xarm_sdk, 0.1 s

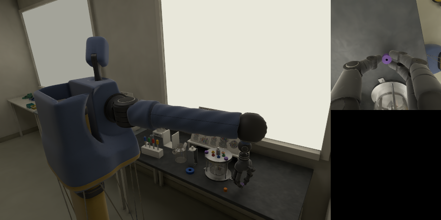R 624 -580 50, 0 0 -100, -94 35 0, 15, tips 0 -20 176, 15 18 178, -15 18 178. Base. Camera -448 -1109 954, 63 71 -33, 73 -68 -6
arm.set_servo_cartesian([624.4, -579.7, 49.9, -180.0, -0.2, -110.5])
arm.set_gripper_position(86)
arm.move_thumb(0.0, -20.3, 176.2)
arm.move_index(15.2, 17.6, 177.5)
arm.move_middle(-15.2, 17.6, 177.5)
base.move(0.0, 0.0, 0.0)

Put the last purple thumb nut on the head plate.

arm.set_servo_cartesian([641.5, -569.1, 94.2, -180.0, -0.2, -90.0])
arm.set_gripper_position(0)
arm.move_thumb(0.0, -13.3, 173.3)
arm.move_index(15.2, 11.6, 175.5)
arm.move_middle(-15.2, 11.6, 175.5)
base.move(-0.1, 0.0, 0.0)
